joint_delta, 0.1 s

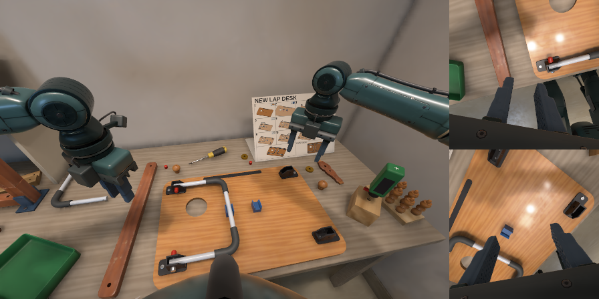R joints 89 45 -81 92 89 -98 81, 499 -230 260, 0 0 -100, -55 -83 0, 68. L joints 113 61 -105 128 102 -88 -133, 345 225 274, -1 0 -100, -32 -95 1, 28. Torso joints 395. Base. Head 0 40. Camera 114 -1 593, 77 0 -64, 0 -100 0

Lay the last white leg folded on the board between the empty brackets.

R500501500502500500501500 L500501500501500500500500 B492532517
